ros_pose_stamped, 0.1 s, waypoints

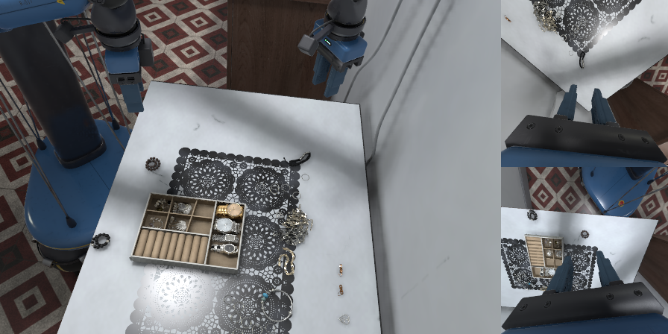R 418 64 227, 0 0 -100, -87 50 0, 44. L 609 384 228, -1 0 -100, -99 15 1, 30. Camera 944 -126 745, -42 41 -81, 63 77 6
right_pose: {position: {x: 0.4184, y: 0.0636, z: 0.2266}, orientation: {x: 0.500, y: -0.866, z: 0.000, w: 0.000}}
right_gripper: {position: 0.0442}
left_pose: {position: {x: 0.6087, y: 0.3843, z: 0.2277}, orientation: {x: 0.650, y: -0.760, z: -0.003, w: 0.002}}
left_gripper: {position: 0.0298}

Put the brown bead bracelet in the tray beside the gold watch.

right_pose: {position: {x: 0.4181, y: 0.0637, z: 0.2269}, orientation: {x: 0.494, y: -0.870, z: 0.000, w: 0.003}}
left_pose: {position: {x: 0.6161, y: 0.3865, z: 0.2263}, orientation: {x: 0.683, y: -0.730, z: 0.001, w: -0.001}}
